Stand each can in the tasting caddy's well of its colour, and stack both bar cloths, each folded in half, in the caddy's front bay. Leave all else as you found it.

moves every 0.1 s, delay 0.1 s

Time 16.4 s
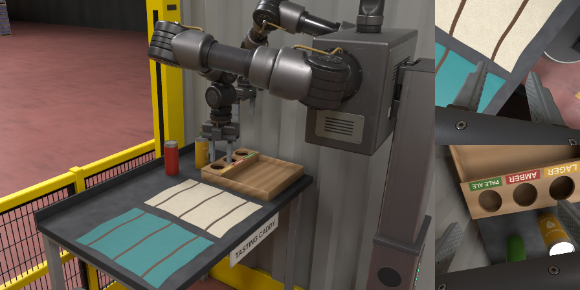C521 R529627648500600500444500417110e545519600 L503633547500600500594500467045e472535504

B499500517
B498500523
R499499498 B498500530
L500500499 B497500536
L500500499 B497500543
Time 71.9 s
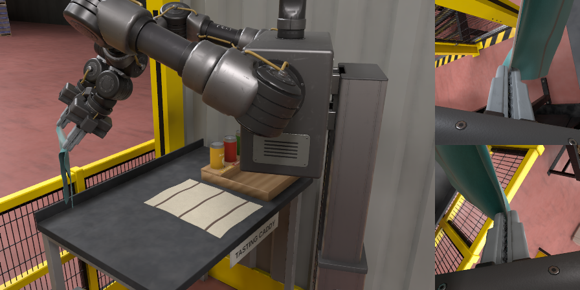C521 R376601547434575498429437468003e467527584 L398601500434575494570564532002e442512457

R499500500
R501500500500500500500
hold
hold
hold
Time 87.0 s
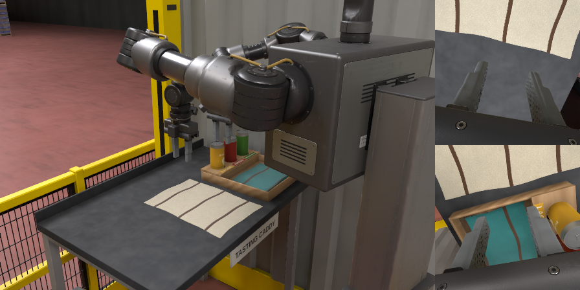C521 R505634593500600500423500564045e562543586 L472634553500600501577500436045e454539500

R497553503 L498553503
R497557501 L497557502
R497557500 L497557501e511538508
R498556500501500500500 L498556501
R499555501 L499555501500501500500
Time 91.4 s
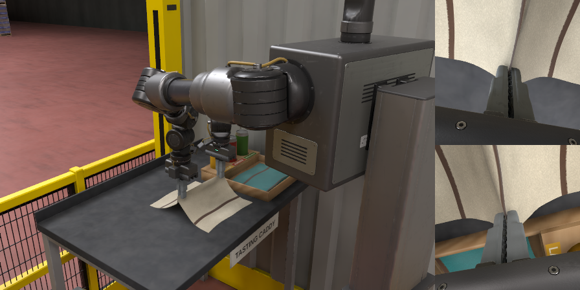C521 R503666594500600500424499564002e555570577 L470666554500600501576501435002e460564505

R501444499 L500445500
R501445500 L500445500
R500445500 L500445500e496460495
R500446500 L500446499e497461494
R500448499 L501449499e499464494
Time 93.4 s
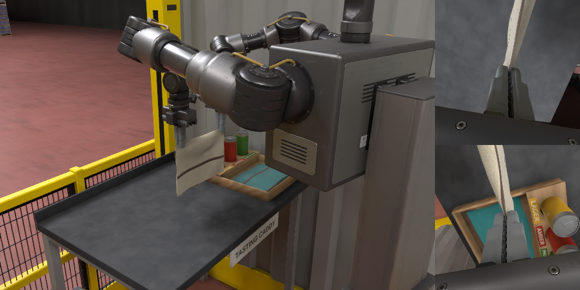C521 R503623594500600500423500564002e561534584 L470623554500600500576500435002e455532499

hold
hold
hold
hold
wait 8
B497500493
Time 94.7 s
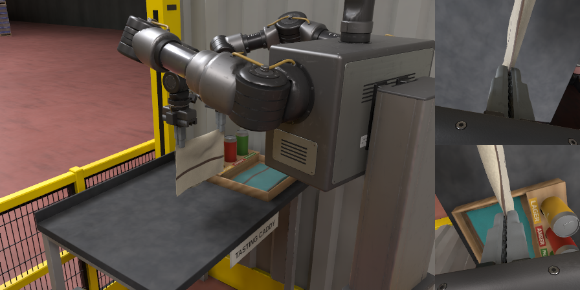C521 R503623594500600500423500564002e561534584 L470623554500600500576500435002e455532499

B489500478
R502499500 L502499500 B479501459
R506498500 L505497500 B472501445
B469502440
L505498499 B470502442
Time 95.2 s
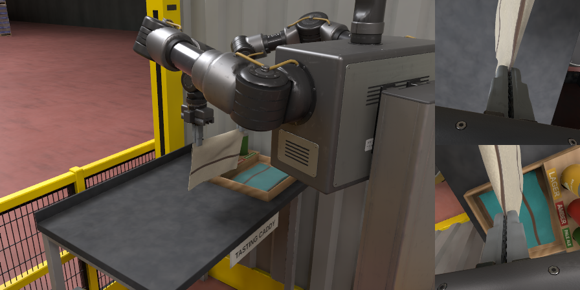C521 R526623596500600500432500573002e579534579 L488623561500600500568500426002e464532506

B476501453
L496502500 B485500472
hold
R494502501 L493502501
hold
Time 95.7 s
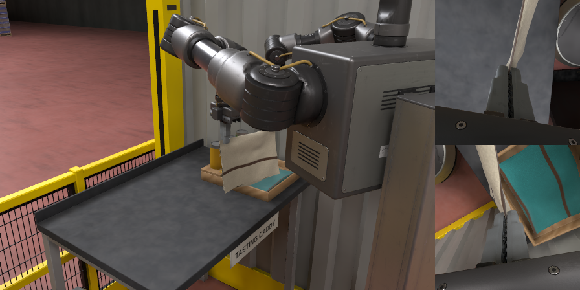C521 R548622593500600500441500581002e602534570 L506622563500600500558500419002e478532514

hold
L503498499500500500500
hold
hold
hold
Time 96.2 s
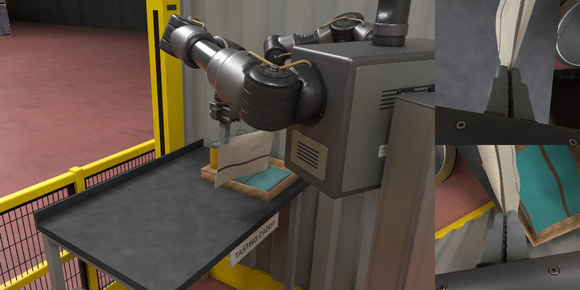C521 R548622594500600500441500581002e602534570 L507622563500600500558500419002e478532513

hold
hold
hold
hold
hold
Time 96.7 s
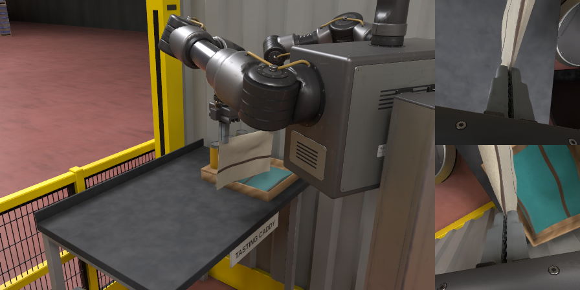C521 R548623594500600500441500581002e602534570 L506622564500600500558500419002e478532513

hold
hold
hold
hold
hold
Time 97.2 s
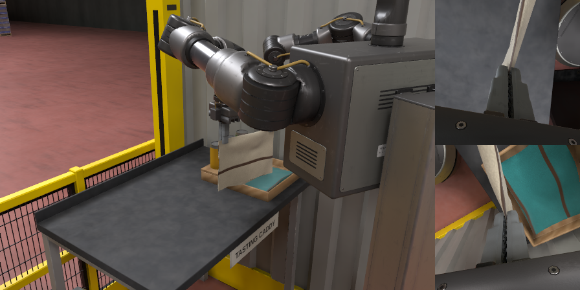C521 R548623594500600500441500581002e602534570 L506623564500600500558500419002e478532513

R505500514504498502500 L507500510504498502500
R510500529509496505500 L515501522509496505500
R516500541512495507500 L523501532513495507500
R518501546514494508500 L527500535514494508500
R518500548515494508500 L528499537516494508500
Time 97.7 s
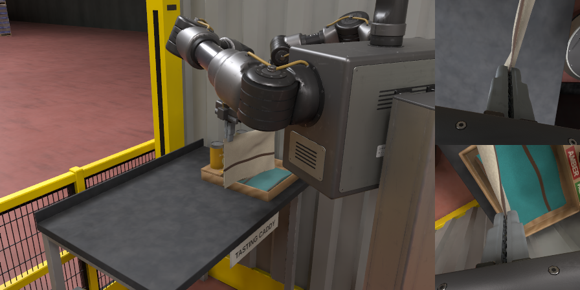C521 R551623605494599511438487577002e608534573 L512623572494599511562513423002e483533516

R517500548515494508500 L527499537516494507500
R515499547516494508500 L526499536517494507500
R515499547516493507500 L526500536517494506500
R516499546516493507500 L527500536517494506500e540506511
R517499545515494506500 L526499536516494506500
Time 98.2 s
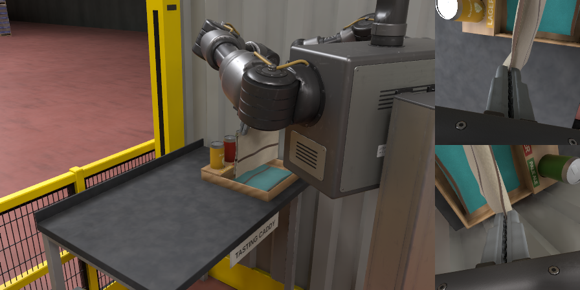C521 R559623628479592534433462563002e623535578 L525623590481592535567539436002e499536523

R514499539514495505500 L523498532514495505500
R511499531511496504500 L518498525511496504500
R505499518507498503500 L510499514507498502500
L503499505504499501500
R499499500
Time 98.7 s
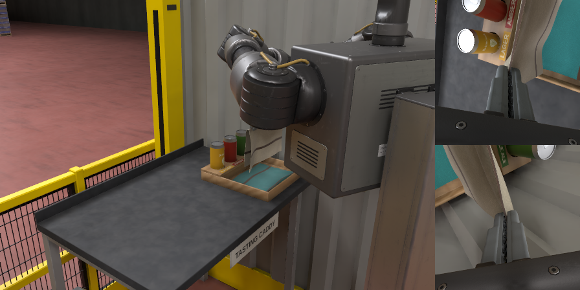C521 R565623643470583547433447551002e633538580 L534623602472583549567553449002e516540527

hold
hold
hold
L500500500
R500500500 L499500500
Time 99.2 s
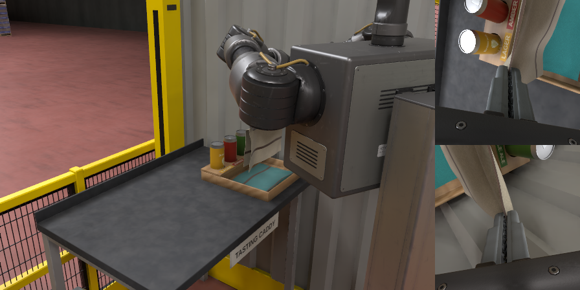C521 R564622643470583547433446551002e633539580 L534622602472582550567554449002e516540527

hold
hold
hold
hold
hold
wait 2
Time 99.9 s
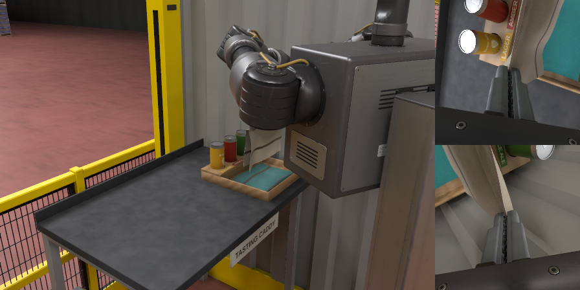C521 R564622643470583547433446551002e633539580 L533622602472582550567554449002e516540527

hold
R488506508503500503500 L488506508502500503500
R476512517505500505500 L476512517504500506500
R465520525507500508500 L465520525506500508500e496529502
R460524529508500509500 L460524528507500509500e493538500
R463530527506500507500 L462530526506500507500e493543499
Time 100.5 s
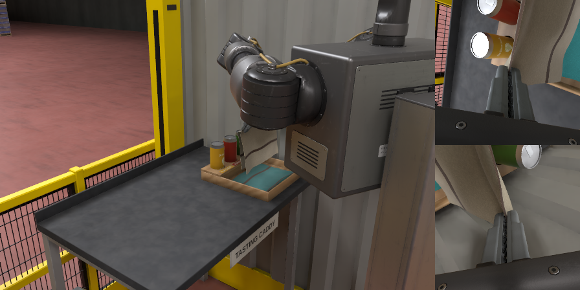C521 R555628650464578552437439548002e627545579 L524628609466577554563561452002e515545527

R469532523504500505500 L469533521504500505500e499541498
R478530516 L478531515e503534497
R487526509502500501500 L487526509e502529496
R501523499501500499500 L501523499500500499500
R514524490499500497500 L513524489498500497500
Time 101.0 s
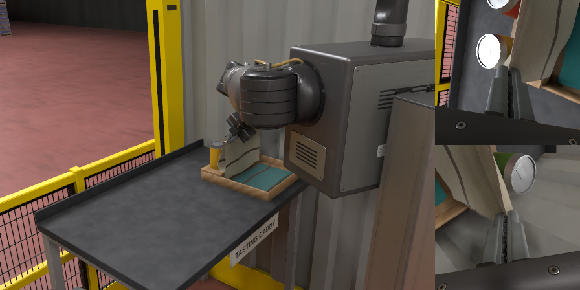C521 R543642658460573555440433545002e607567572 L512642617462573557560566455002e515563526

R525527483496500495500 L524528482496500495500
R530531479494500493500 L529531478495500493500
R532534477494500492500 L532535476494500492500
R531535476493500491500 L530534476494500491500
R530535476493500491500 L530535476493500491500
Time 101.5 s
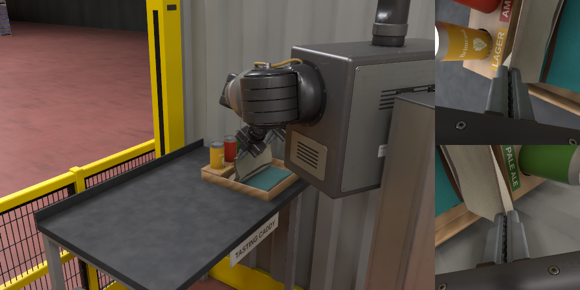C521 R555656649467580550434443549002e615568575 L524656608469580551566557450002e516571525

R531535476493500491500 L530535475493500491500
R533533476494500491500 L531533475493500492500
R533530476494500492500 L532530475494500492500
R529523478495500494500 L529524478495500494500
R523517482497501496500 L523516482497500496500
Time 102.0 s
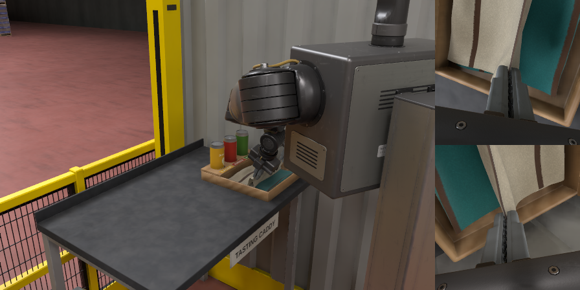C521 R570672638479589541427458554002e621571576 L539672596481589542573542445002e520580523

R514509489 L514509489
R506504495499500499500
L500500499
hold
hold
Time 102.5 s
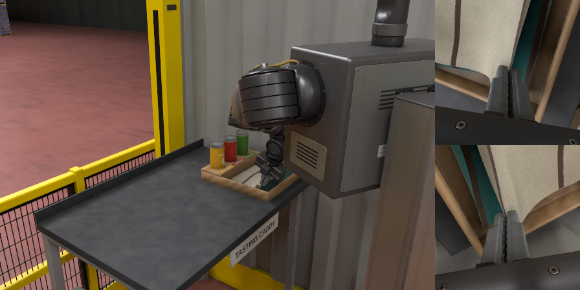C521 R575675634481590539426461555002e625572577 L544675593483590541574539445002e522584522

hold
hold
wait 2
R500500501500500500520 L499500499500501500520
R500500501500501500500
hold
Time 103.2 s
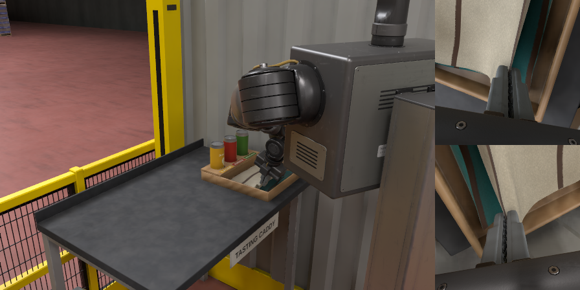C521 R575675634481590539426461555006e625572577 L544675593483590541573539444007e521583522

R499497498500500500500 L501497500
R501487495 L502487496e494488504
R503474493 L503474493
R503460493 L502460492
R501451494 L500451494
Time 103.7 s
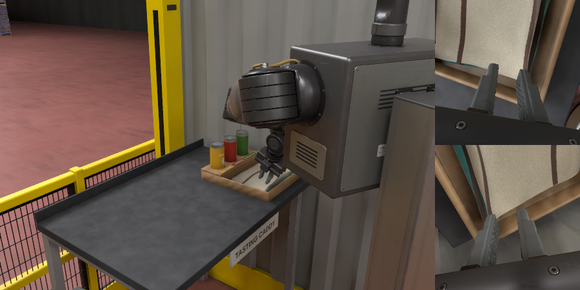C521 R576669633482590539427461555022e628568578 L545669591483590541573539444022e518580523

R496446500 L496446501
R492445507500500499540 L492446507499499499540
R489447512500500499540 L490447512499499499540
R489450512499500499540 L490451513499500500540e494464504
R491458510499500500536 L492458511500501500540
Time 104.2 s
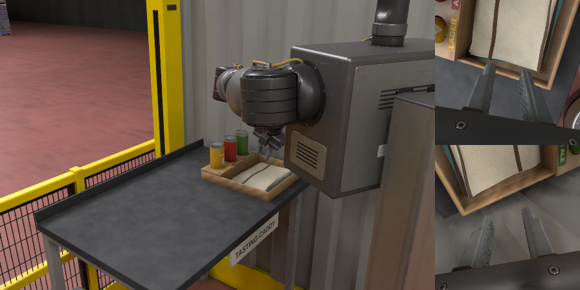C521 R573644635482590540426461555041e631550580 L542644593484590541574538444035e510565526

R493466508 L494467508500500500528
R496481504 L497481504
R498492502 L499492502
hold
hold
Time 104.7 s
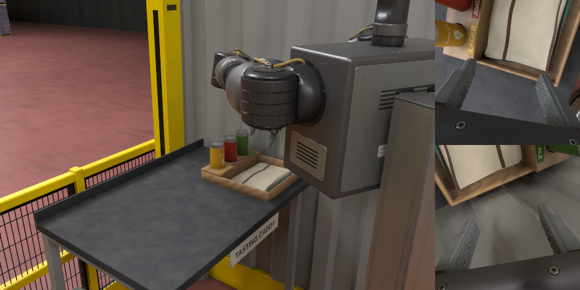C521 R571632637482590539426461556070e630542580 L540632596484590541574538444070e509555526

L500500500
hold
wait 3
R499500499
hold
R499499499
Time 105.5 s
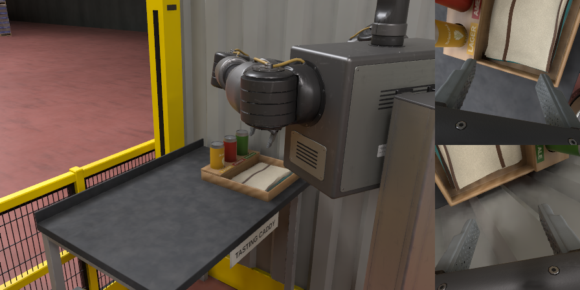C521 R571633637482590539426461556070e630542580 L540633596484590541574538444070e509555526

hold
hold
hold
hold
hold
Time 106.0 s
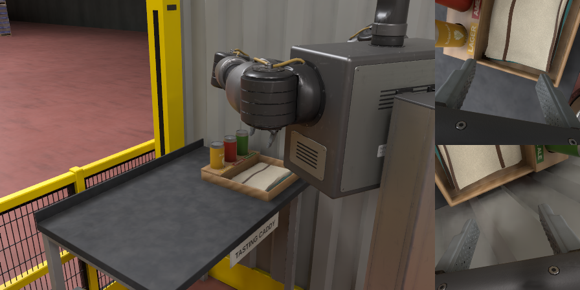C521 R571632637482590539426461556070e629541580 L540633596484590541574538444070e509555526

hold
hold
hold
hold
hold
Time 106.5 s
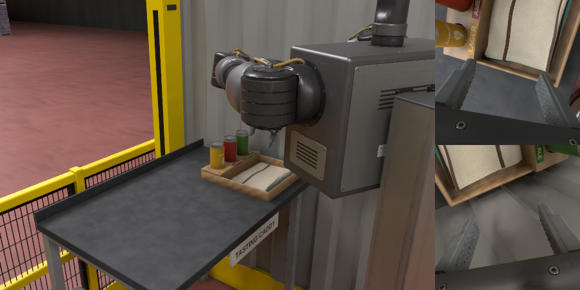C521 R571632637482590539426461556070e629541580 L540633596484590541574538444070e509555526

done
